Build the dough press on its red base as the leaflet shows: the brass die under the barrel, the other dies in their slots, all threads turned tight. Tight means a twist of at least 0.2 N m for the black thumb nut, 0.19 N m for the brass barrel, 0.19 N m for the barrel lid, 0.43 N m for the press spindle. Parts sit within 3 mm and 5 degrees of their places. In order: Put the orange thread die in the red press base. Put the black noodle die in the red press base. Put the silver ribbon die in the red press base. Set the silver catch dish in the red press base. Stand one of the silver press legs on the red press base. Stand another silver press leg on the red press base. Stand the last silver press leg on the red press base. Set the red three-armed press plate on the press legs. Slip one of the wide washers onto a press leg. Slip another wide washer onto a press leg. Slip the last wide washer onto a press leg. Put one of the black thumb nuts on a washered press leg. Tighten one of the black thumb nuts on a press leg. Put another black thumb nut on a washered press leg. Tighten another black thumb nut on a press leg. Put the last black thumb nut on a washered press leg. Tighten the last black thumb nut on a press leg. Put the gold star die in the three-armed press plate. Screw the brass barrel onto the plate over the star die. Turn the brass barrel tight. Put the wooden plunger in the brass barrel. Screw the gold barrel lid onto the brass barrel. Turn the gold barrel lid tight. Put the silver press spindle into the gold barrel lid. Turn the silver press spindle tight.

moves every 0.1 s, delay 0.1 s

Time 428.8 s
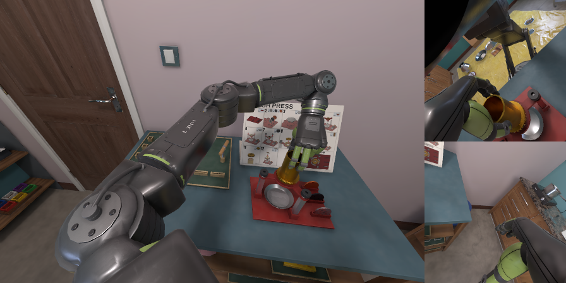C538 R625580236500600500578500563096t515488623i521606624m504606625r487607622l472604602e607568153 L564588343500600500530500595052t523485624i524418625m504417626r490457556l478459551e505545346 E551538

Lt494505500i499498500m502499500r500501503l500501504
Lr500502506l501502503
Lt498499500l501501504e501497499
L498499499r500501505
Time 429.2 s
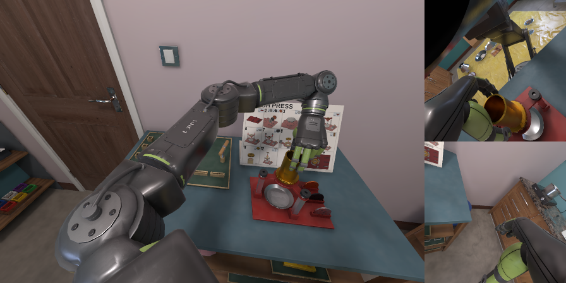C538 R625580236501600500578499563096t515488623i521606624m504606625r487607622l472604602e607568153 L564588343500600500530500595064t517493624i523413625m506413626r490459561l478460555e505545346 E551538

Lt499500500r500500502l500499503
Lt499500500r500500502l500500501
L498499500l500500501
hold
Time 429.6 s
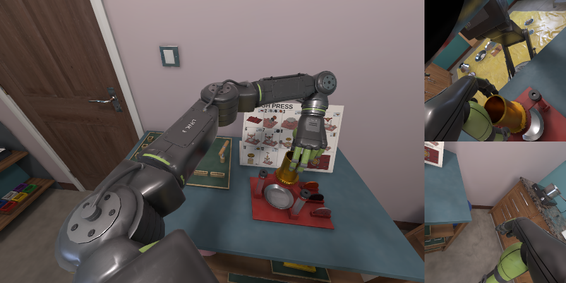C538 R625581236500600500578500563096t515488623i521606624m504606625r487607622l472604602e607568153 L563588343500600500530500595063t515492624i523414625m506414626r490460566l478461559e504545346 E551538

L498495500t500502500i500498500m500498500
L499483500
L497472502500499500500i500499500
L490470510500495500500
L481476520500489500500
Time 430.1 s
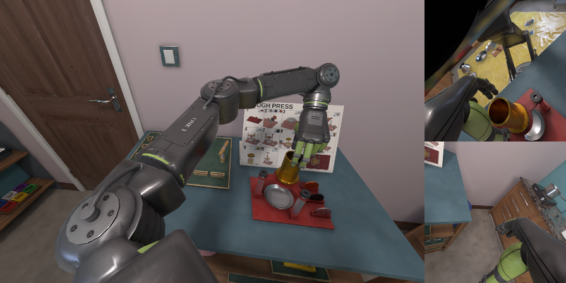C538 R625581236500600500578499563096t515488623i521606624m504606625r487607622l472604602e607568153 L563582343500600500530500595066t515494624i523412625m506412626r490460566l478461560e504542345 E551538

L471487531500482500500e469494511
L465498539500477500500e462500514
L464505542500474500500e458504512
L464509541500472500500
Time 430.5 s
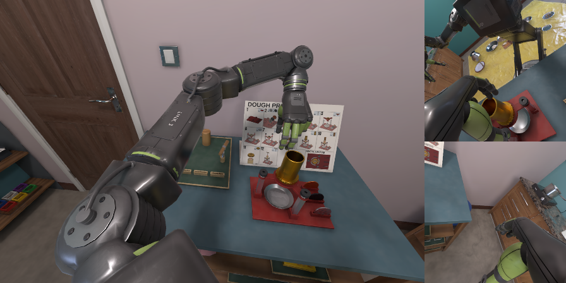C538 R625580236500600500578499563096t515488623i521606624m504606625r487607622l472604602e607568153 L552576356500600500505500600066t515494624i523412625m506412626r490460566l478461560e492539350 E551538

L465511540501471500500
L466513539501471500500
L466514539500470500500
L466515539500469500500e465507501
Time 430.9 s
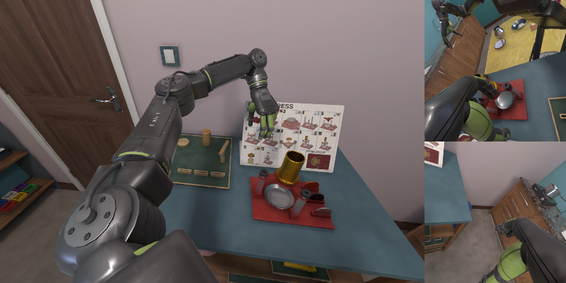C538 R625580236501600500578499563096t515488623i521606624m504606625r487607622l472604602e607568153 L538581373500600500462500592066t515494624i523412625m506412626r490460566l478461560e474543354 E551538

L466515539501468500500e467505500
L467516538501469499500e469506498
L467517538501469499500e472510498
L467517538501469500500e476509497
